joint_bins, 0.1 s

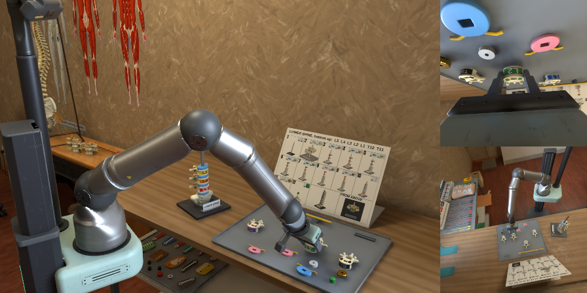R joints 55 52 28 99 42 12 -94, 619 -267 37, 60 15 -79, -24 97 0, 42. Torso joints 476. Base. Camera -198 -1058 754, 49 81 -33, 85 -52 -1

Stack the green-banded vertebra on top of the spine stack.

126 120 125 129 126 135 132 80 128 128 128 128
